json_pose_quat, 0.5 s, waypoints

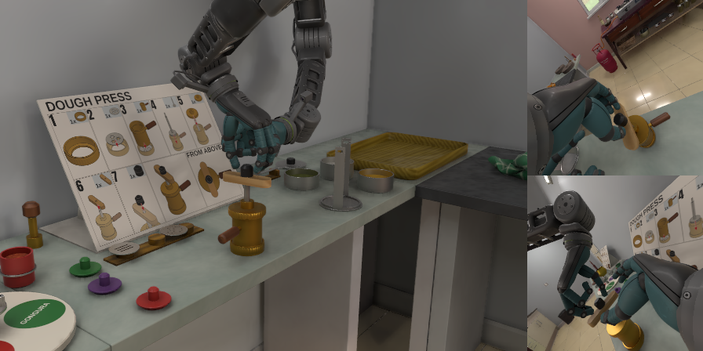R 240 76 945, 32 92 -24, 95 -29 13, 72, tips 15 3 125, 24 91 126, 6 90 125, -10 40 66. L 269 152 936, -2 0 -100, 71 -70 -2, 36, tips 15 -21 124, 24 -72 125, 6 -72 125, -10 -41 65. Base. Camera 530 1165 1215, -27 -92 -28, -96 28 1
{"right": {"position": [0.240, 0.076, 0.945], "rotation": [0.325, -0.610, -0.497, -0.525], "gripper": 0.072, "thumb": [0.015, 0.003, 0.125], "index": [0.024, 0.091, 0.126], "middle": [0.006, 0.090, 0.125], "ring": [-0.010, 0.040, 0.066]}, "left": {"position": [0.269, 0.152, 0.936], "rotation": [0.005, -0.923, -0.384, 0.009], "gripper": 0.036, "thumb": [0.015, -0.021, 0.124], "index": [0.024, -0.072, 0.125], "middle": [0.006, -0.072, 0.125], "ring": [-0.010, -0.041, 0.065]}, "base": [0.000, 0.000, 0.000]}

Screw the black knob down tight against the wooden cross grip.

{"right": {"index": [0.023, 0.090, 0.126], "middle": [0.006, 0.091, 0.125]}, "left": {"position": [0.303, 0.176, 0.977], "thumb": [0.016, -0.020, 0.124], "index": [0.024, -0.073, 0.125]}, "base": [0.000, 0.000, 0.001]}
